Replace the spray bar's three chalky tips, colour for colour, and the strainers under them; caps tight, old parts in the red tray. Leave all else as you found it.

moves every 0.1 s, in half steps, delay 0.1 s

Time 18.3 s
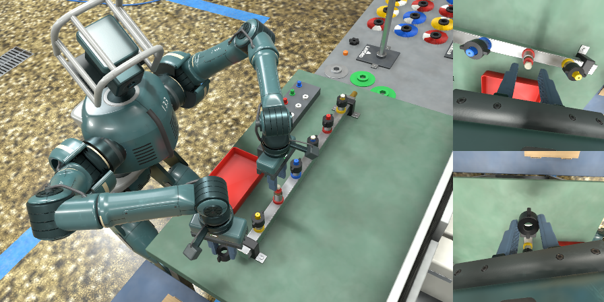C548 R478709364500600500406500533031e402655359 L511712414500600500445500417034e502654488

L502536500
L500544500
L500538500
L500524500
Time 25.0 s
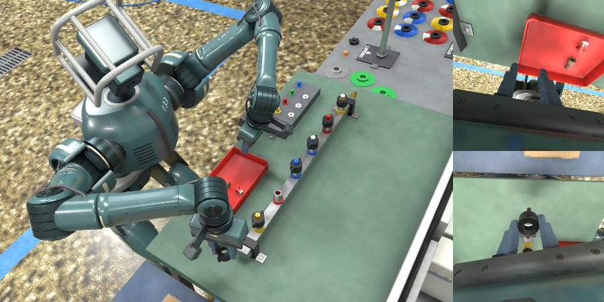C548 R478709364500600500406500533031e402655359 L494723458475596515445499416034e509657520

L572504586493500489500e491532600
L572506584494502487500e486538597
L572506584494502487500e481542590
L570504585494500487500e481560588
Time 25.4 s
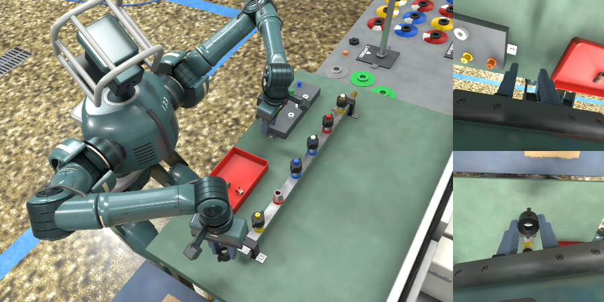C548 R478709364500600500406500533031e402654359 L509724477484598510445499417034e507664543

L568504583494500487500e482570580
L563504573494500487500
L553502561494500487500
L537500541494500487500
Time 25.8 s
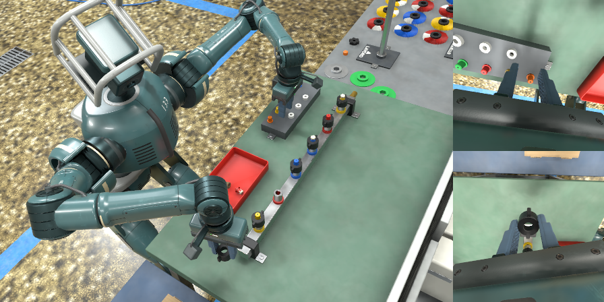C548 R478709364500600500406500533031e402654359 L523725494493600504445499417034e503678560

L523500523493500489500
L513502510497500494500
hold
L500500500
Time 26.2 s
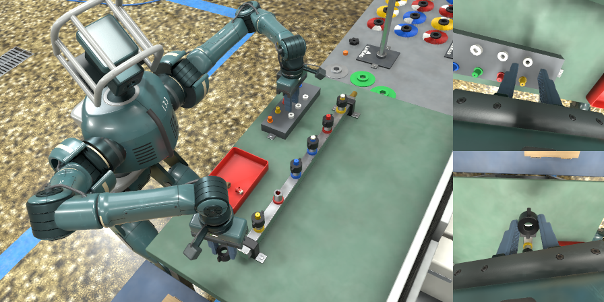C548 R478709364500600500406500533031e402654359 L527726498500600500445500417034e499684566

hold
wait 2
L500506502
L500514502
L500526502
